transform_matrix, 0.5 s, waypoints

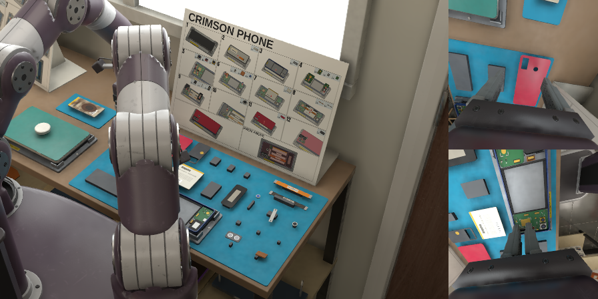R 390 61 47, 0 -1 -100, -100 1 0, 13. L 525 217 67, 0 0 -100, 100 -2 0, 78. Base. Camera -397 -586 1066, 63 38 -67, 52 -85 1
right matrix: -0.014 -1.000 0.003 0.390 -1.000 0.014 -0.007 0.061 0.007 -0.003 -1.000 0.047; gripper: 0.013
left matrix: 0.021 1.000 0.001 0.525 1.000 -0.021 -0.002 0.217 -0.002 0.001 -1.000 0.067; gripper: 0.078
base: 0.000 0.000 0.000

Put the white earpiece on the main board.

right matrix: -0.015 -1.000 0.004 0.392 -1.000 0.015 0.001 0.072 -0.001 -0.004 -1.000 0.045; gripper: 0.011
left matrix: 0.021 1.000 0.000 0.525 1.000 -0.021 -0.002 0.217 -0.002 0.000 -1.000 0.067
